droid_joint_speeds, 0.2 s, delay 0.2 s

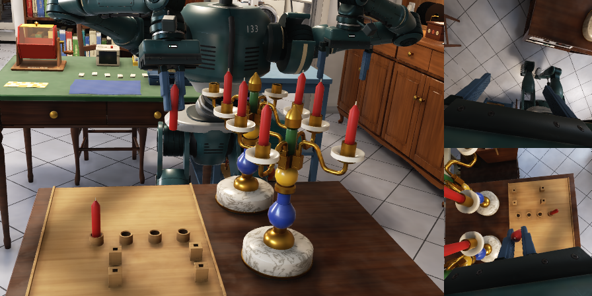R joints 117 40 -102 88 -85 76 38, 580 -194 261, 43 7 -90, 18 -98 1, 15. L joints 136 76 -99 135 -56 108 -117, 260 282 253, 0 0 -100, 0 -100 0, 110. Torso joints 320. Base. Camera 1520 -290 543, -91 19 -36, 18 98 7

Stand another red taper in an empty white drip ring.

[0.23, -0.29, 0.16, 0.30, 0.10, 0.21, 0.59, 1.00, 0.00, 0.00, 0.00, 0.00, 0.00, 0.00, 0.00, 0.00, 0.000, 0.000, 0.000, 0.00]
